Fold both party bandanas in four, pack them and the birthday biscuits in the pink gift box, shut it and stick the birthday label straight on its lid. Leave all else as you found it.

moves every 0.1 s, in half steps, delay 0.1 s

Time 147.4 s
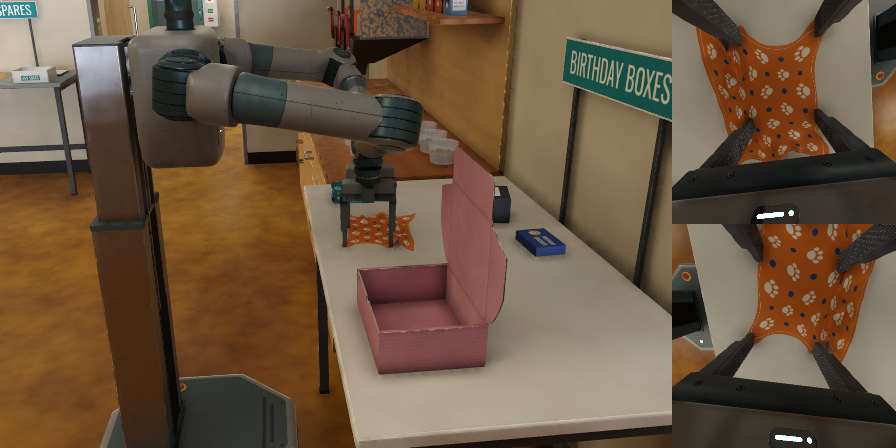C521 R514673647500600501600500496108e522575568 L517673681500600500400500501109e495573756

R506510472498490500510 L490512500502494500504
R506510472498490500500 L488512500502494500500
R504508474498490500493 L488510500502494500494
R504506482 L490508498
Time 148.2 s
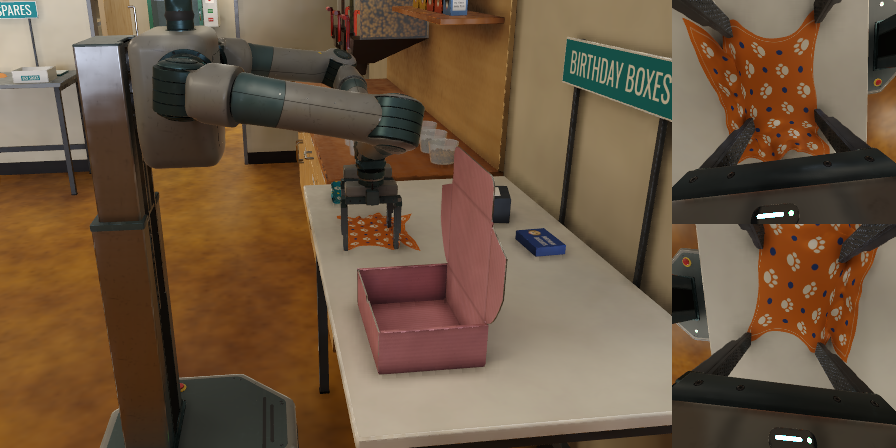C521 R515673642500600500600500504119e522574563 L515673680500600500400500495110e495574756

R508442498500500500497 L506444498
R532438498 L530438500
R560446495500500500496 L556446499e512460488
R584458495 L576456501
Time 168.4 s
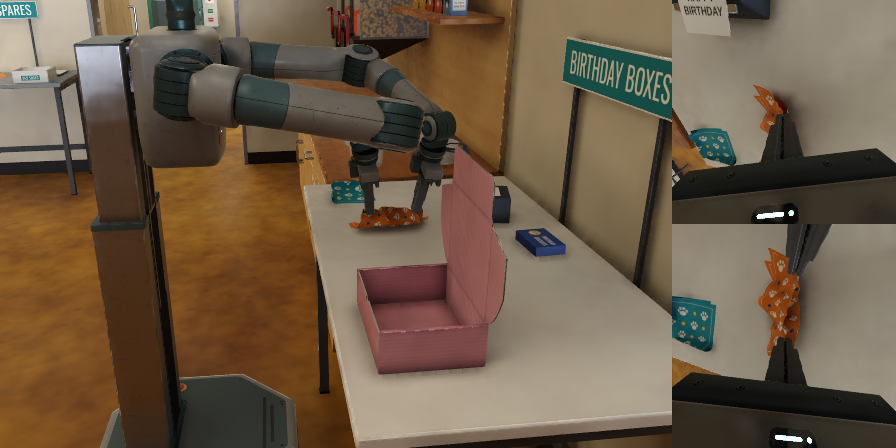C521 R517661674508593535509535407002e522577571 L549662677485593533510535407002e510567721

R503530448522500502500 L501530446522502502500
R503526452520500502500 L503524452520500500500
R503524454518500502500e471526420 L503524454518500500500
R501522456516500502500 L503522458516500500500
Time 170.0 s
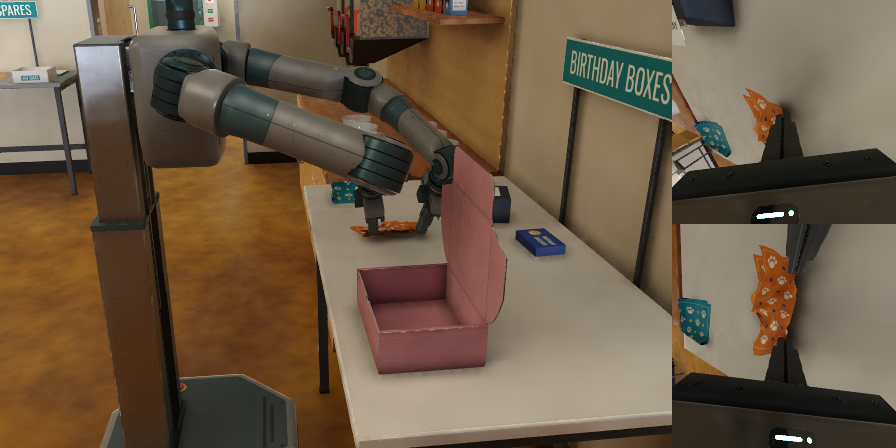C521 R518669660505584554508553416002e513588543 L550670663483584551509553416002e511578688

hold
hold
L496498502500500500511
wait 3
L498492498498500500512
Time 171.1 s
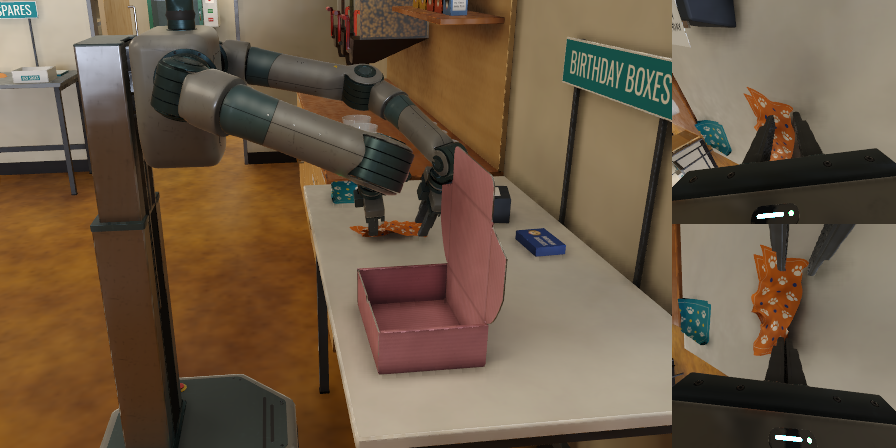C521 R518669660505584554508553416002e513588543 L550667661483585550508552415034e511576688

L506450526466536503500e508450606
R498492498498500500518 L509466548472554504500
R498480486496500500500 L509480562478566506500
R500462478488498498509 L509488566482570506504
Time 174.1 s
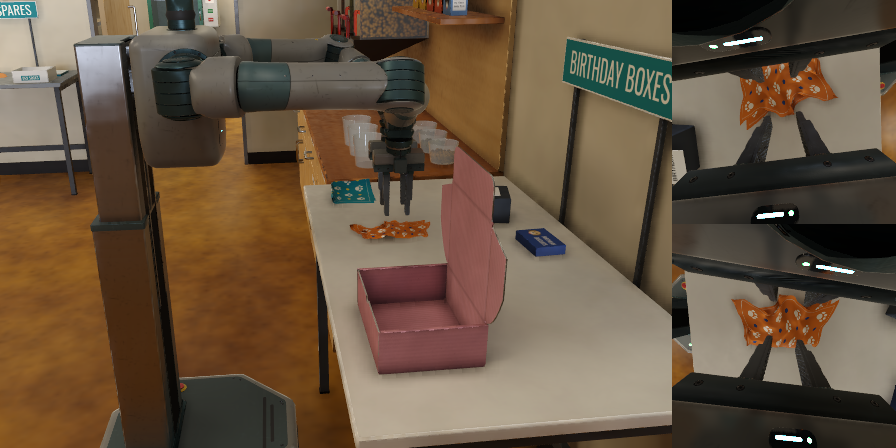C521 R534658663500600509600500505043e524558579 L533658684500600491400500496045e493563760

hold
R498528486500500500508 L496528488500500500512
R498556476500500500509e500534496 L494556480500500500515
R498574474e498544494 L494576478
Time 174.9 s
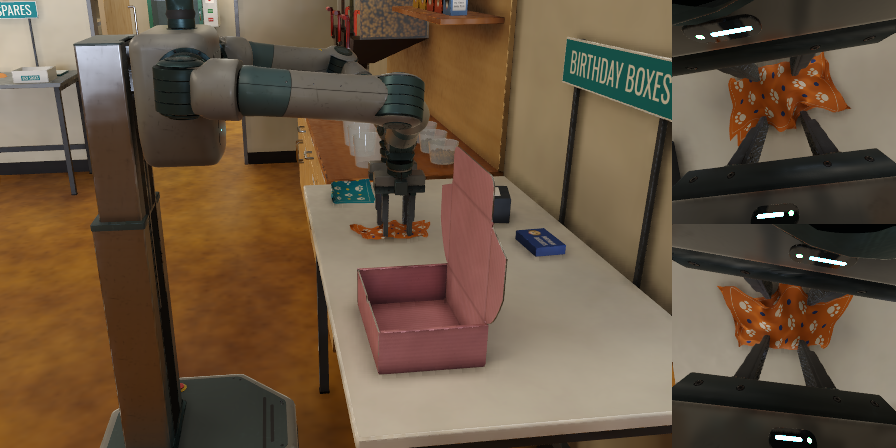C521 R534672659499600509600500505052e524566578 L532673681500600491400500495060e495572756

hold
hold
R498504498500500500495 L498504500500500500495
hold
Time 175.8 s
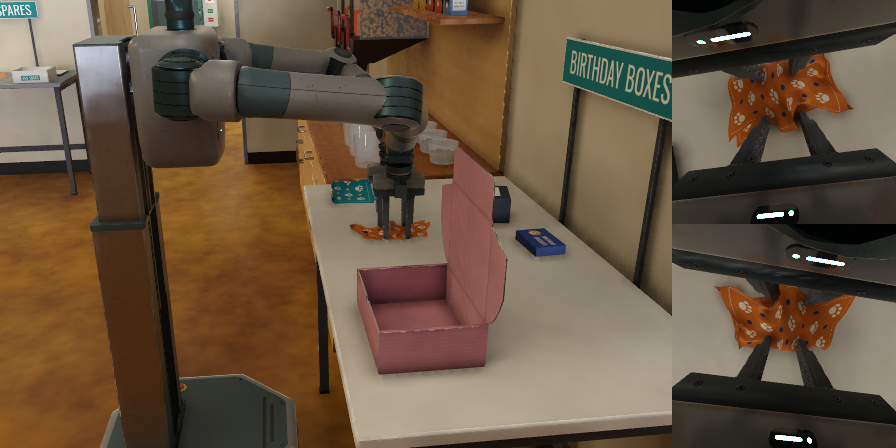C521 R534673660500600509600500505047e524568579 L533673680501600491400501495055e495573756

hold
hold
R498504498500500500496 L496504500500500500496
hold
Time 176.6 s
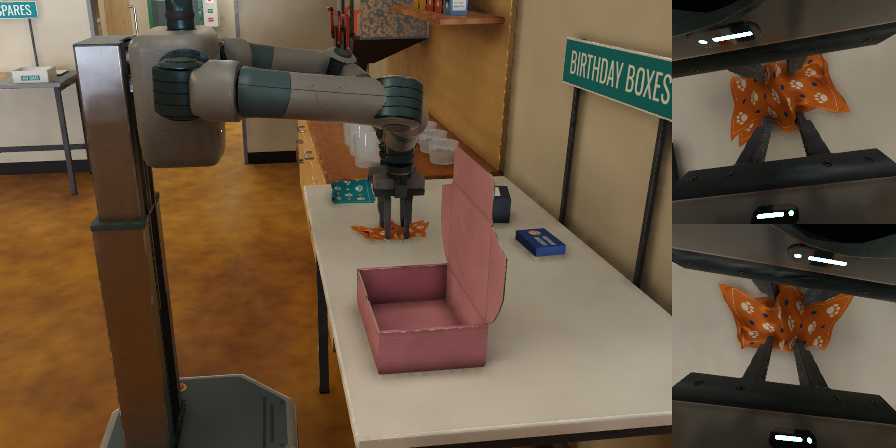C521 R534673660500600508600500505038e524568579 L533673680501600491400501495046e495573756

hold
hold
R498504498500500500493 L496504500500500502490
L496504500500500502490
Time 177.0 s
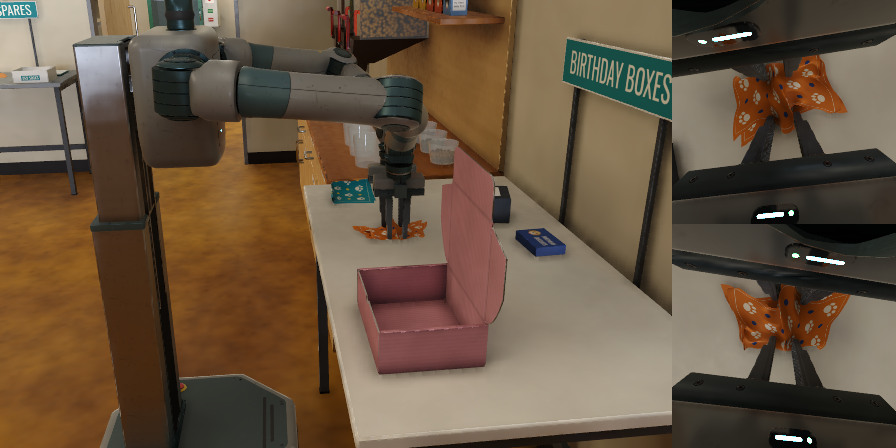C521 R534673660500600508600500504029e524568579 L533673680501600491400501495036e495573756

hold
hold
R498504498500500500492 L496504500500500502492
hold
hold
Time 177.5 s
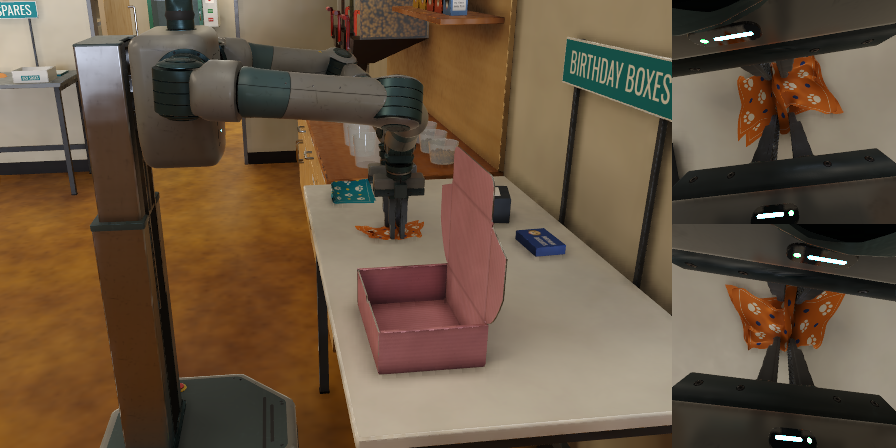C521 R534673660500600508600500504015e524568579 L533673680501600491400501495018e495573756

hold
R498504498502500500494 L496504500502500502491
hold
hold
hold
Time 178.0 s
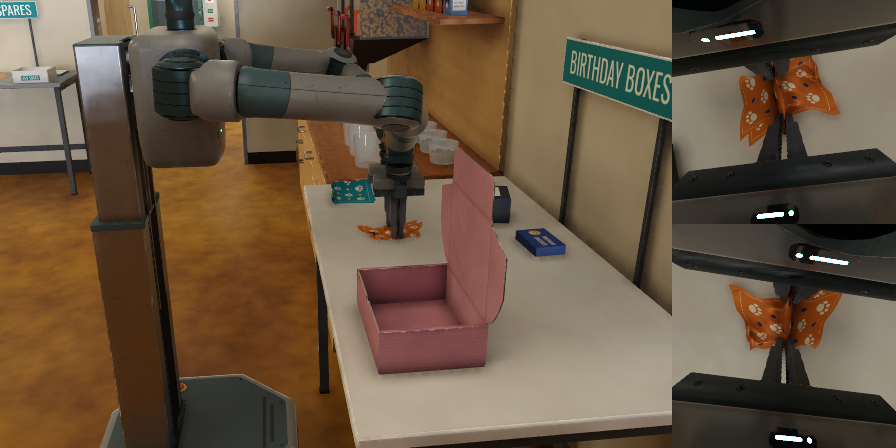C521 R534673660500600509600500504007e524568578 L533673680501600492400500495009e495573756

R498504498500500500495 L496504500500500500495
hold
hold
hold
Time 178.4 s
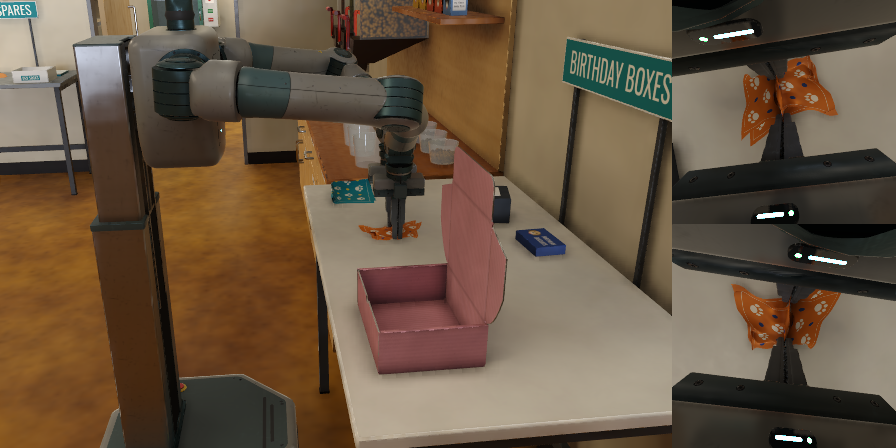C521 R534673660500600509600500504002e524568578 L533673681501600492400501495002e495573756

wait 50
R512482500 L510482500
R528460500 L526460500
R540438501 L540438499
R542430499 L540430499e512462488
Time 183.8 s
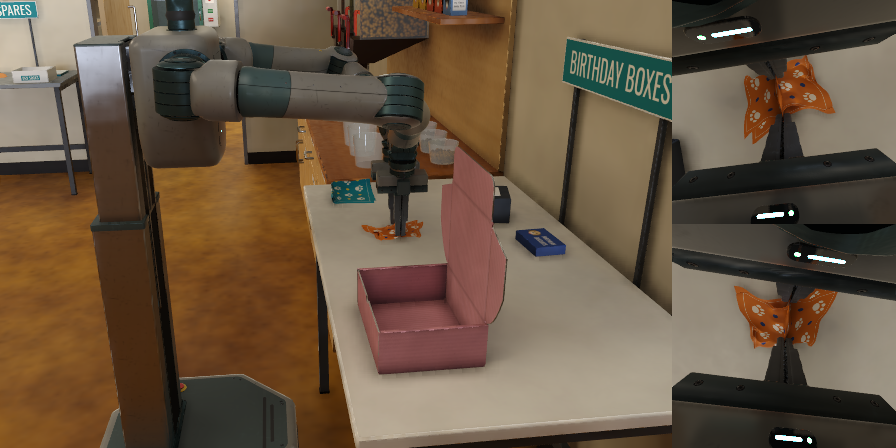C521 R537670660500600509600500504002e524566578 L536670681501600492400500495002e496572755

R540430501 L542428501e510460490
R544430501 L542430501e512462486
R546430501 L546430501e512468484
R546432501 L546434501e510468486
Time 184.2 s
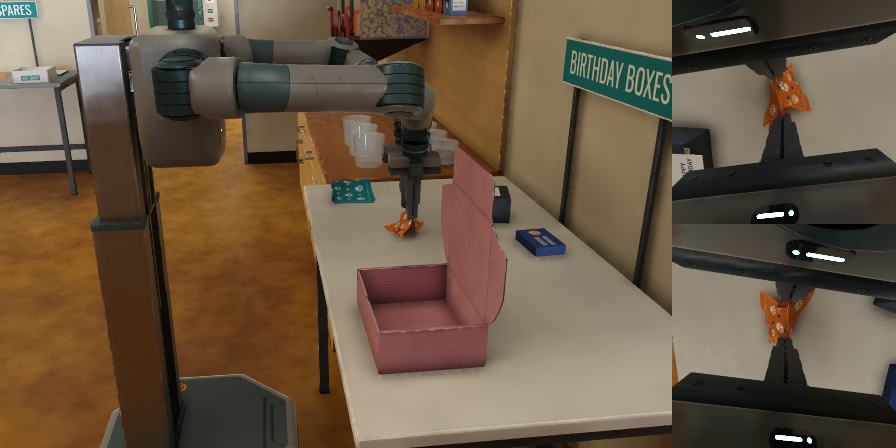C521 R545658660500600509600500504002e524560577 L543658681501600491400500495002e497565754

R530454500500500494500 L530454500500500496500
R508484500500500488500e500484506 L508484500500500490500
R480514498500498482500e500490502 L480514498502500482500
R458532499502500478500e500494498 L460532499502500478500
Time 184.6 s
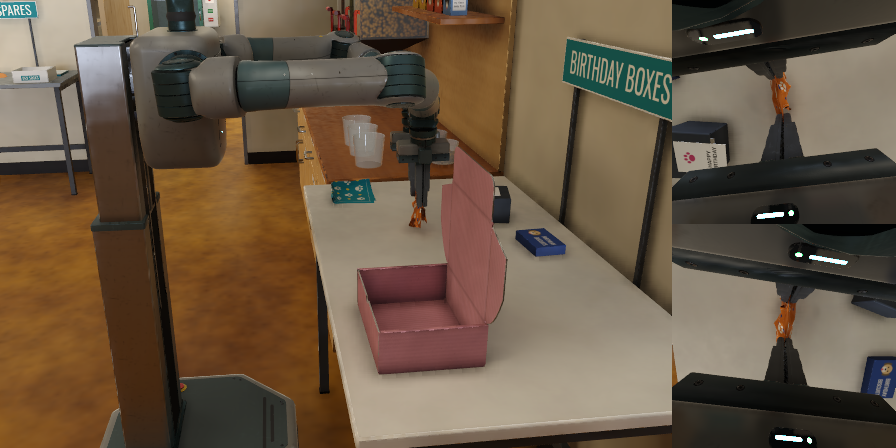C521 R550651660504600509600496504002e524555577 L548651681504600491400504495002e498560753

R446544497502500476500 L446544497502500474500
R442542497502500474500 L444544495500500474500
R444542495502500474500 L442542495500500472500
R442540495502500474500 L444538495502500472500
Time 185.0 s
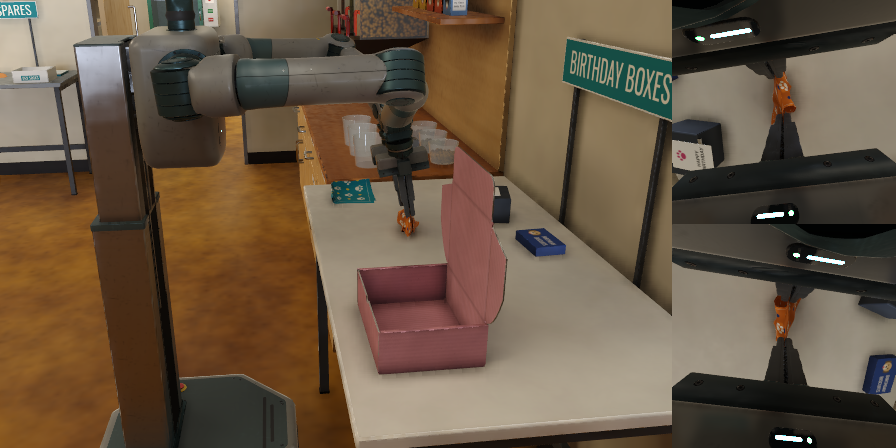C521 R540659660521597510598479504002e524555578 L539659681521597492402521495002e493564760

R444538495502500472500 L444538497502500472500
R444534497502500472500 L446534495502500472500
R446532497500500472500 L446532495502500472500
R450526497500500474500 L450526495502500474500
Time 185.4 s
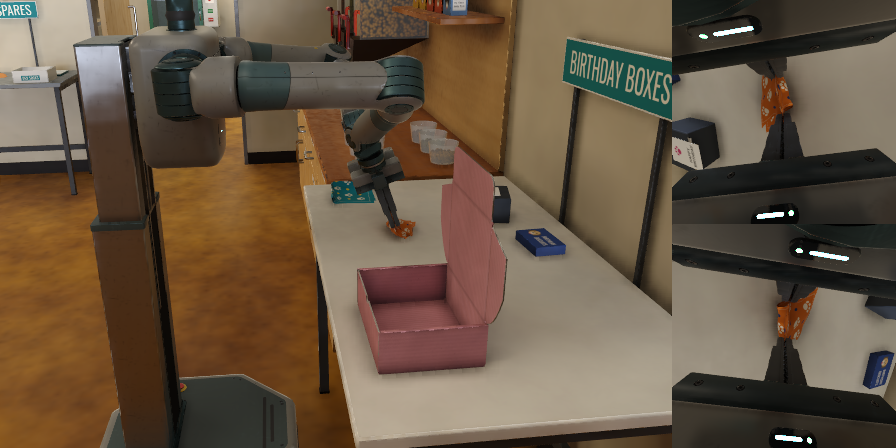C521 R532665659535593510594465504002e524558580 L530665681536593493407535496002e491571762

R452524497500500476500 L452522497502500476500
R456520497502500478500 L456518497500500478500
R468514496502500484500e496526528 L468512496
Re498512514 L484506496500500492500
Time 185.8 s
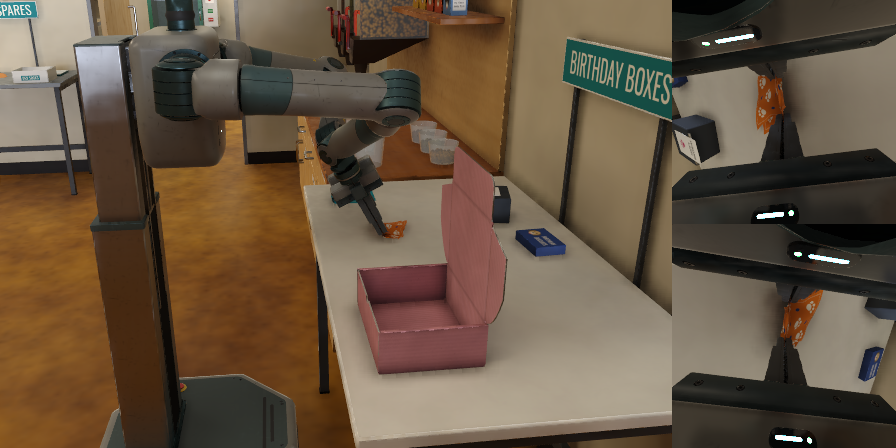C521 R524669659547587510588452504002e524566586 L522670680548587493413548496002e488581764

hold
hold
L498498498
hold
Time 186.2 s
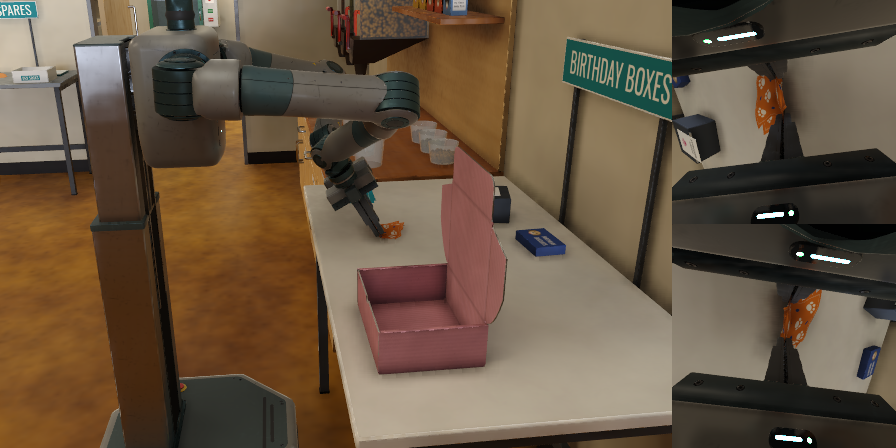C521 R522670659549586511587450504002e523568588 L521670680550586493414550496002e487583764

R498498498500500500511 L498498498500500500511
hold
hold
L498498498
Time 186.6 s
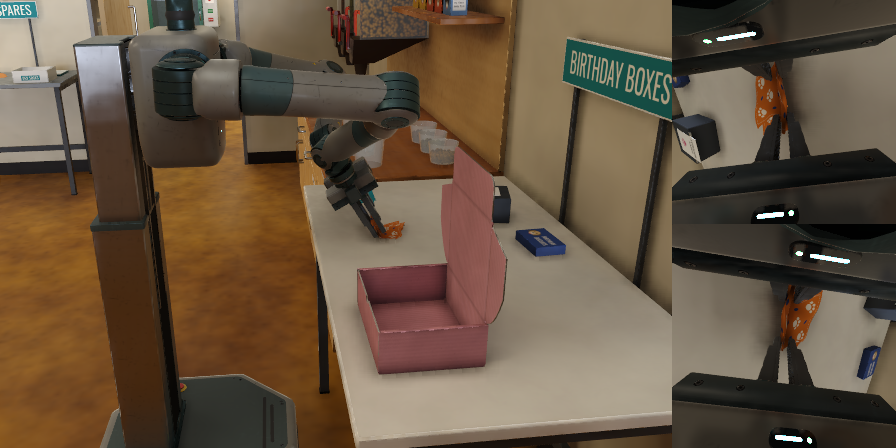C521 R522670659549586511587450504013e523568588 L521670680550586493413550496013e487583764

R498496498500500500510 L496496498500500500511
R490486498 L488484498
R482474498500500502509 L480470498500500504510
R476458498500500514500 L474452502500500518500
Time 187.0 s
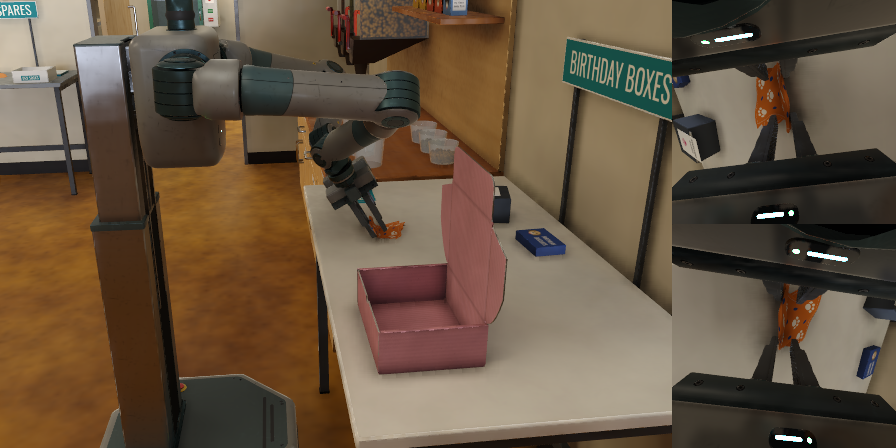C521 R522669659549586511587450504033e523567588 L520669680550586493413550496034e487583764

R476448500498500528507 L470440512500500530504e506418514
R482450508497500538500 L465446545501500536500
R484462518493502540505 L455464583502500532500
R488474530491502542500 L450482613502500528500
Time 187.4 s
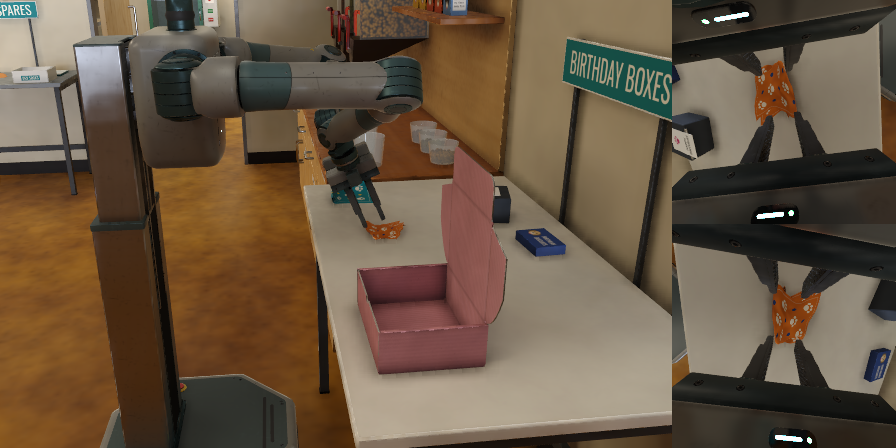C521 R518661660535593509594465505045e524559585 L515660684535593494406535496038e487572767

R493482540489502540506 L448492627504502522505
R495488544489502542500e497496536 L452496629504502520500
R495492542489502538500 L452498627504502518500
R494494528492502528500 L452498627504500520500e395468570
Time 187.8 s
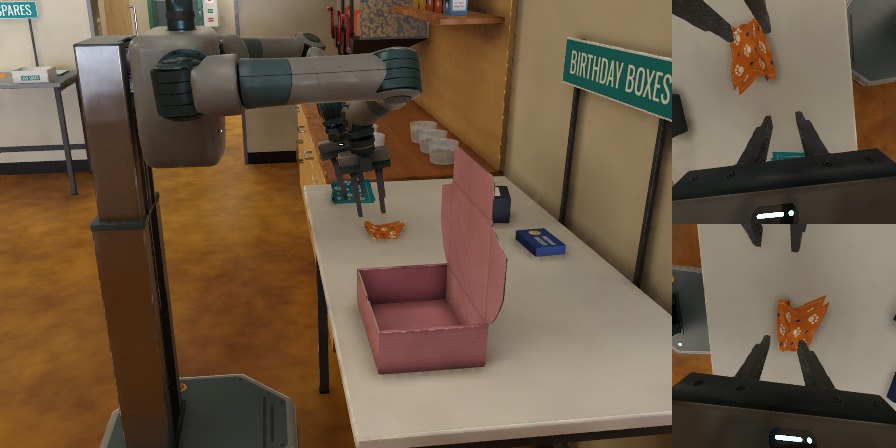C521 R517658667510599502599490505050e524555588 L507659706522597495403522497043e471564784

L452496627504500520504
L452494629506500520500
L452494627506500518503
L452496627506500518500
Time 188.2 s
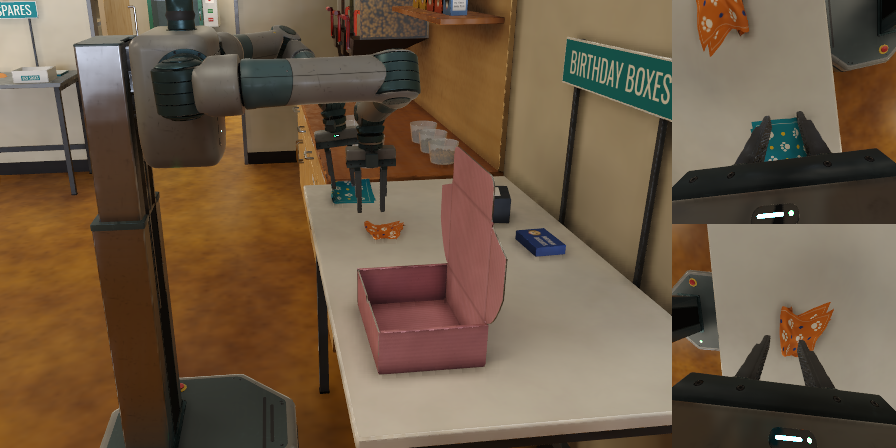C521 R517658670501600499600499504050e523556592 L499658729511599497401511498050e451559796

L454496621504500518500
L467498584
hold
hold
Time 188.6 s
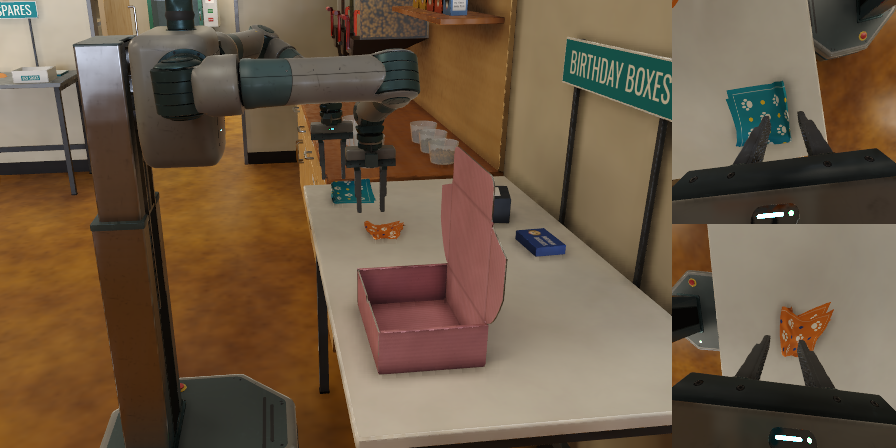C521 R517658670501600499600499504050e523556592 L492658748502600499400502498050e433559802

hold
hold
hold
hold
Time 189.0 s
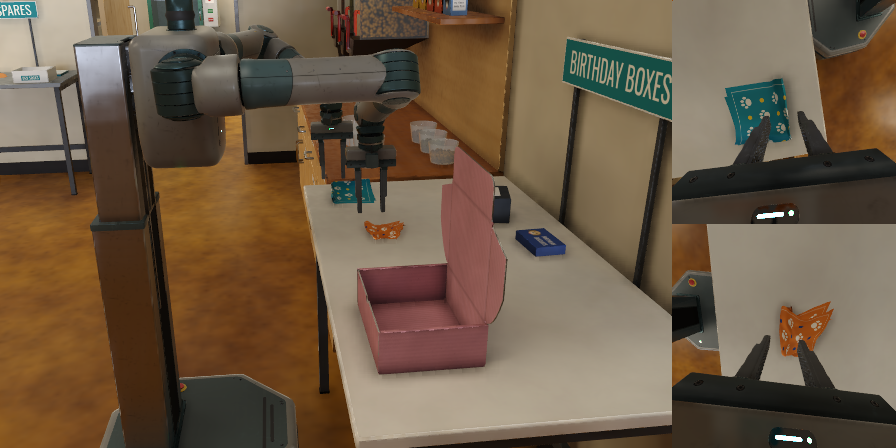C521 R517658669501600500600499504050e523556592 L492658748502600499400502498050e432559802

hold
L498496498
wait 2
R502526490502486500503 L500530498502500500494e522504494
R504554486502474500500 L500558496e536508489
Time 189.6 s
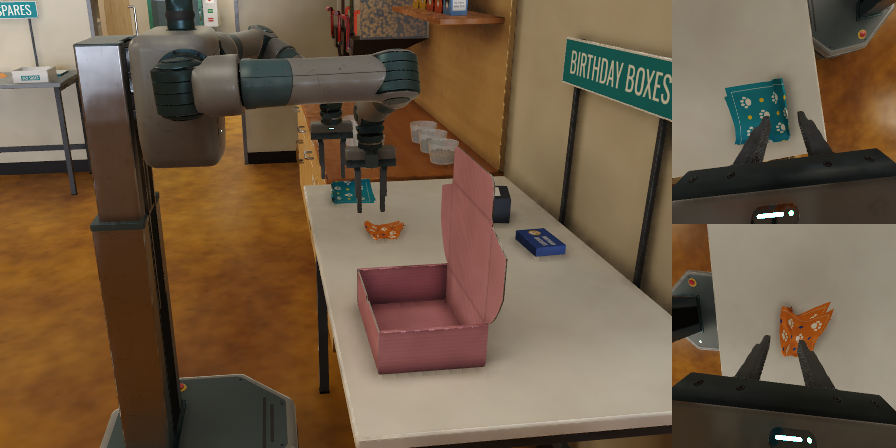C521 R517658669501600500600499504050e523556592 L492658749502600499400502498050e432559802

R506574484500472500500 L500574496e540516487
R504570488500482500500 L500566496500502500500e534522487
R500556494 L500552498e522524492
R498542496500498498485 L498538498500500500484e512524496
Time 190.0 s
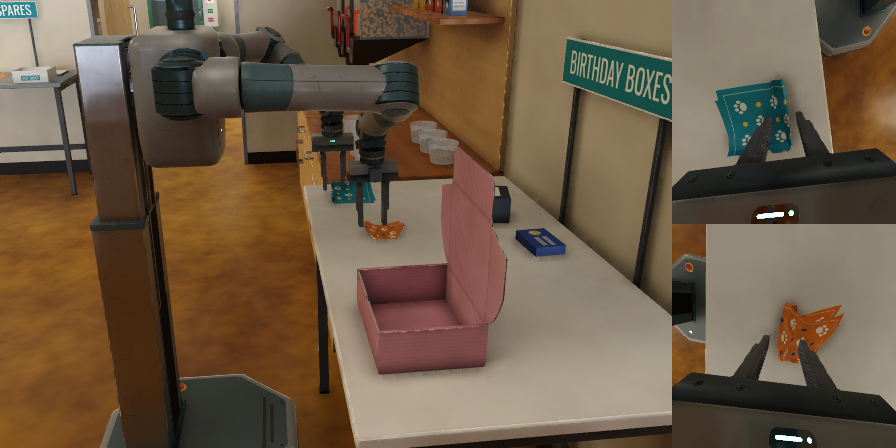C521 R518668668501600500598499518053e523563591 L492669748501600500400501498044e438561801

R504522500 L506520498
R512510502500500500494 L512506498500500500494
R514506502 L516504500
R514504500500500500494 L514504500500500500493
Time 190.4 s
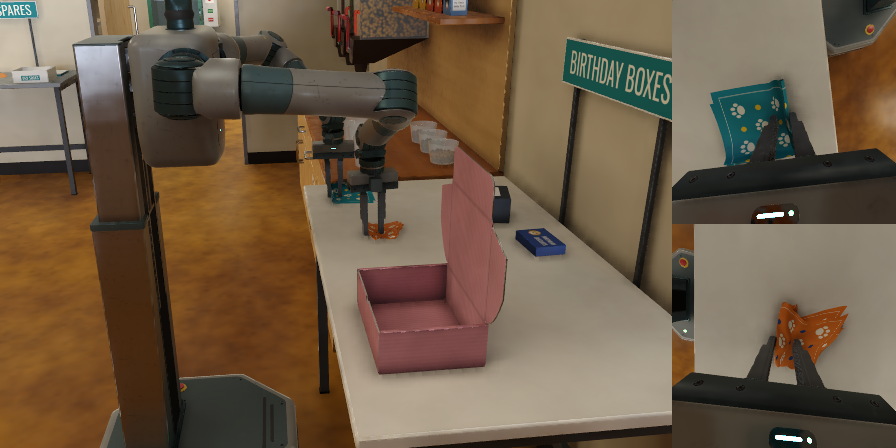C521 R519673668502600500598498519032e523567592 L493673748501600500400501499022e440564800

R512504500500500500500 L510504500
R510506500500500500490 L508504500500500500494
R510504500500500500490 L508504500
R510506500500500500494 L508504500500500500495
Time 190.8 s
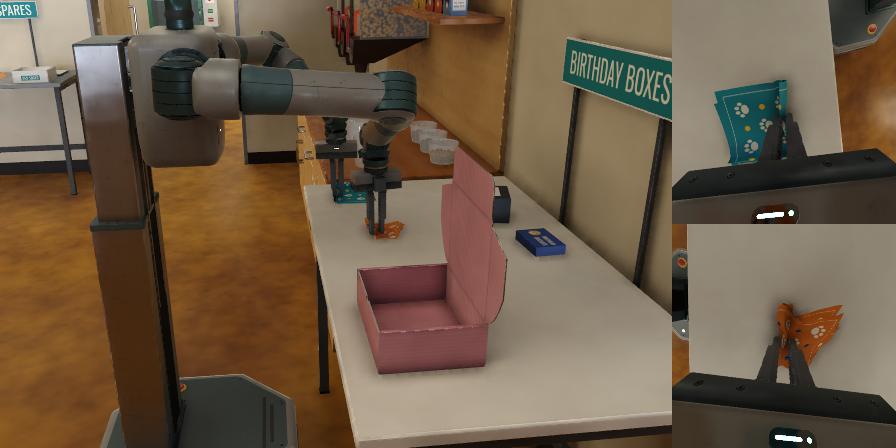C521 R521673668502600500598498519015e523567592 L495673748502600500400502499008e441564800

R510506500 L510504500
R510506500500500502495 L508504500
R512506500 L506504498
R512506500
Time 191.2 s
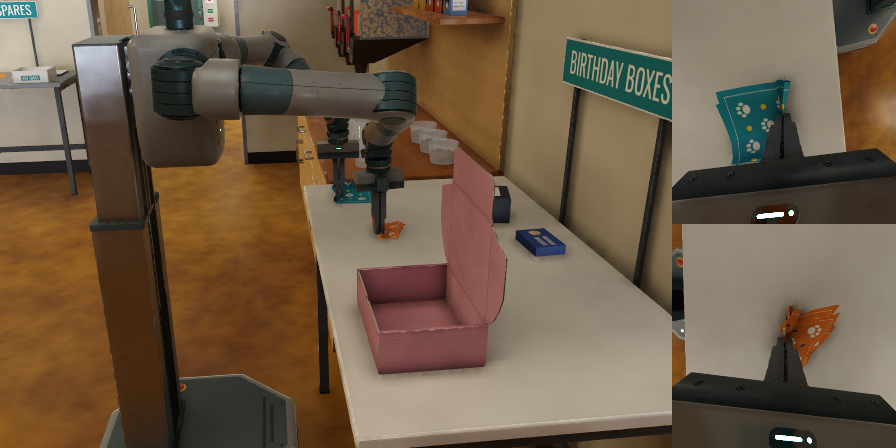C521 R523673668502600500598498519003e523567592 L497673748502600500400502499002e442564799

hold
hold
hold
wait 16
R508480500 L508478500
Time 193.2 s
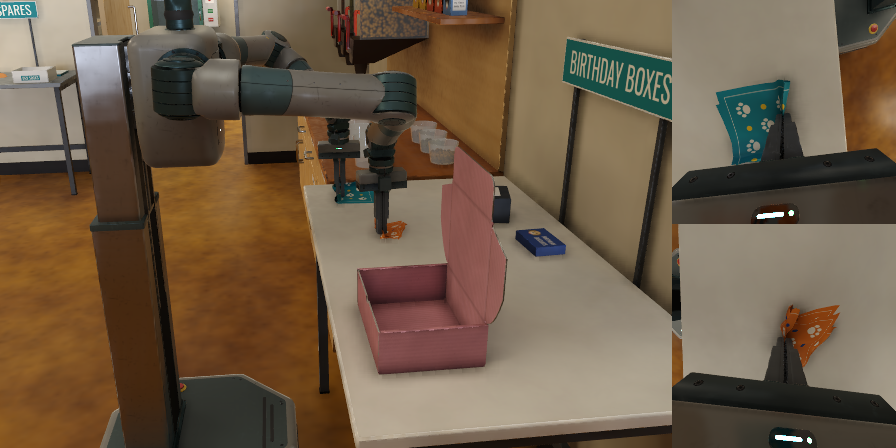C521 R524673669501600500598499519003e523568592 L497673748502600500400502499002e443564799

R518454502 L518450500
R524430504e504454496 L526426500
R522418502e504446496 L524416498e504466500
R520412502 L524412498
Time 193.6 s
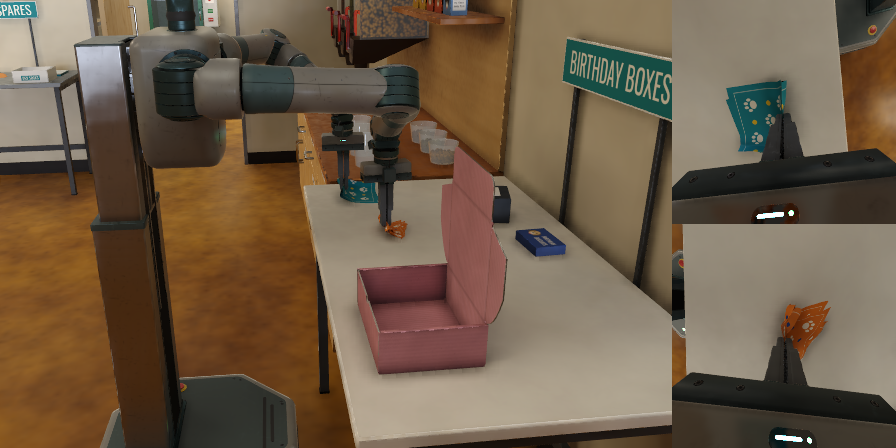C521 R528666669501600500598499519003e523564592 L501666748502600500400502499002e442562800

R522404502500502500500 L526406498
R520408492500506500500 L528406498
R518408480500516500500 L528402494500496502500
R507420452500530500500e499446452 L526404484500484502500
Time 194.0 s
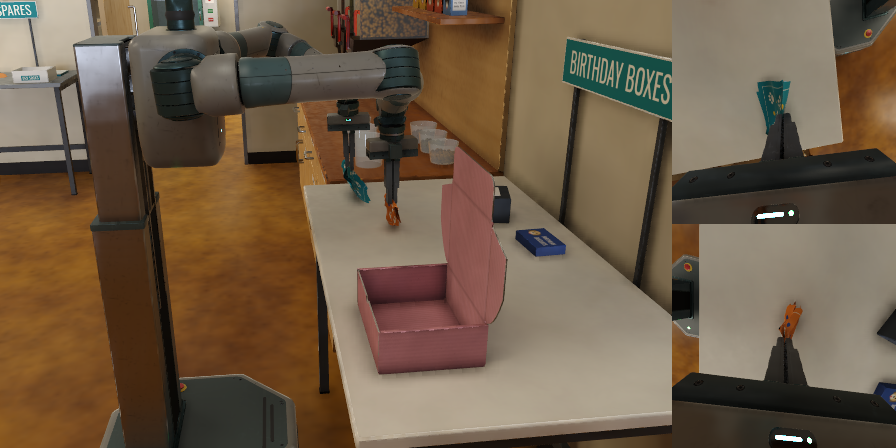C521 R531650669501600500599499517003e523554590 L505650748502600500400502499002e441556800

R499436426500544500500e497444434 L522412470500468500500
R491454410500554500500e497456420 L515428456500454500500e536466481
R485468404500558500500e495470416 L509442448500444500500
R483474404500560502500e491472412 L505456444500440502500
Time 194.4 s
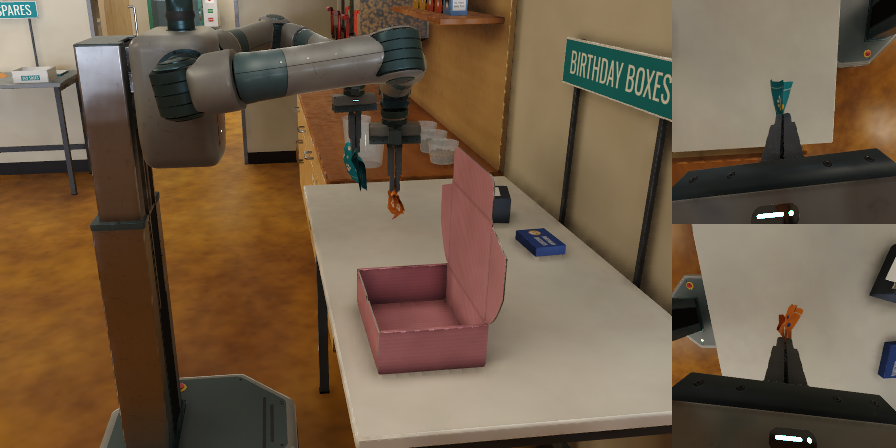C521 R531639657502600500600498491003e523544579 L509635743502600500402501479002e444550798

R485478404500560502500 L503468444500438500500
R485478404500558502500 L501474442500438500500
R483476404500558502500 L499474444500438500500
R483476404500558502500 L499474442500438500500
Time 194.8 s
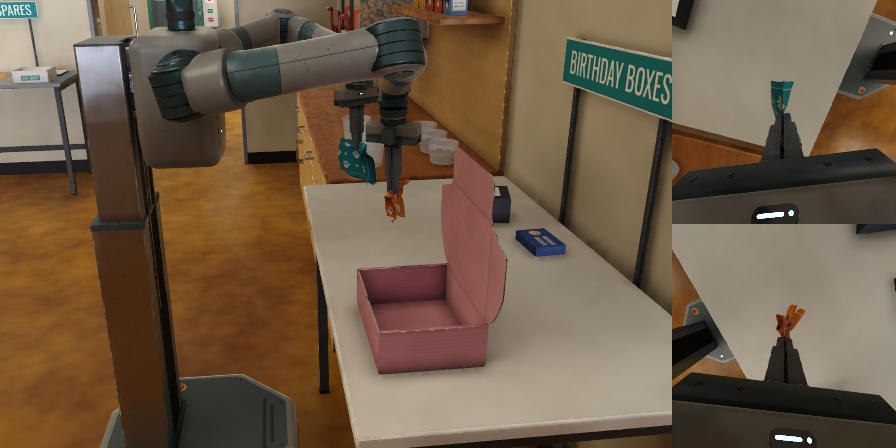C521 R529635641501600500590499456003e521539563 L510629734501600501417501445002e451546795

R483476404500558502500 L499474442498438500500
R485476404498558500500e471478416 L499476442498438500500e544476471
R483478404498558500500e467478416 L499476444498438502500
R485476404500560500500e461478413 L501474444500438502500
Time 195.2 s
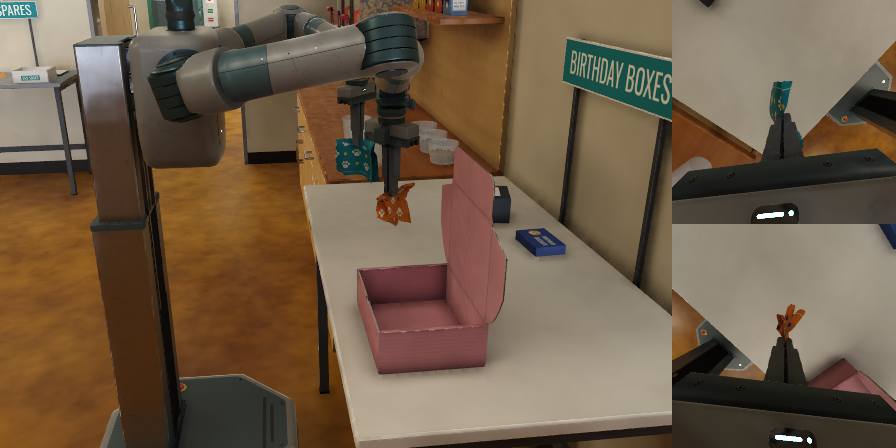C521 R526631624501600500569499428003e516536547 L510625724501600500443501418002e458543791

R483478404500560502500e459486415 L499474442500438500500
R485476404500560502500e455488415 L501474442500438500500
R483478404500558502500e451490415 L499474442498438500500
R483476404500558500500 L499476442498438500500
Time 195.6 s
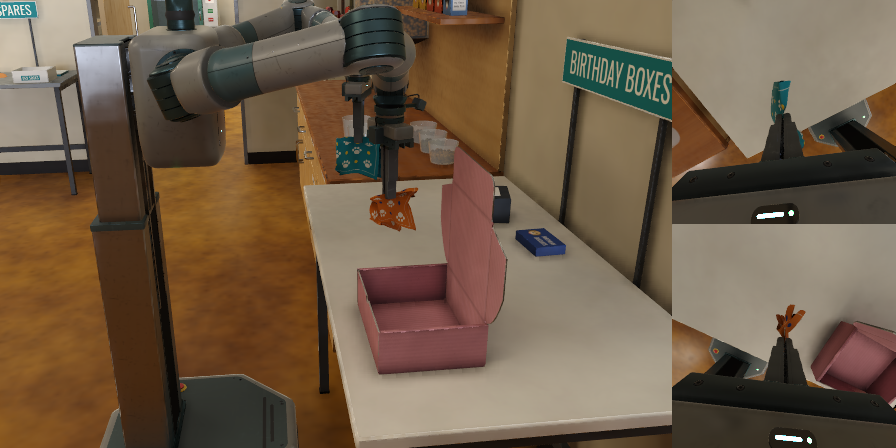C521 R524627608500600500539500408003e509532531 L511621714500600501477501403002e465538785

R485478410500554500500 L499476446498440500500
R487484436498538500500 L497482462500458500500
R494492468498520502500
hold
